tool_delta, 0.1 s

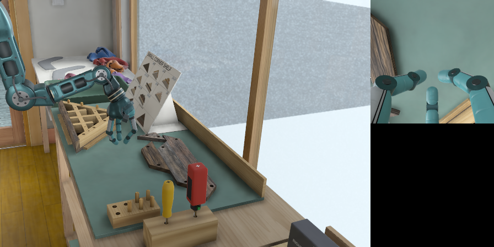R -207 621 1294, -3 100 1, -98 -3 19, 21, tips 0 -19 153, 17 10 152, -16 9 152. Base. Camera 725, 2 39 92, 100 -4 0

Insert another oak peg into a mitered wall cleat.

R557466497500501511499i500500500m500500500 B500500500
